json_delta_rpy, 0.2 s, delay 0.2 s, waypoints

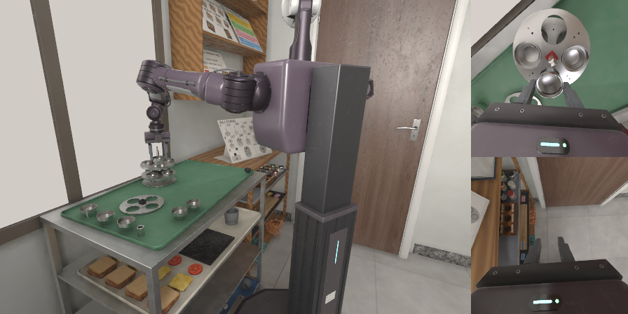R 495 -519 170, 28 -41 -87, -82 -57 0, 34. L 584 351 150, 0 0 -100, -10 -99 0, 55. Base. Camera -561 601 464, 83 -49 -27, -51 -86 1

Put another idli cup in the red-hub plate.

{"right": {"position": {"x": 0.1, "y": 0.6, "z": 0.3}, "rotation": {"roll": 0.0, "pitch": 0.1, "yaw": 0.0}}, "left": {"position": {"x": 1.3, "y": 0.6, "z": -28.4}, "rotation": {"roll": 0.0, "pitch": 0.0, "yaw": -0.7}, "grip": 0.44}, "base": {"forward": -0.1, "left": 0.1, "turn_left": 0.0}}
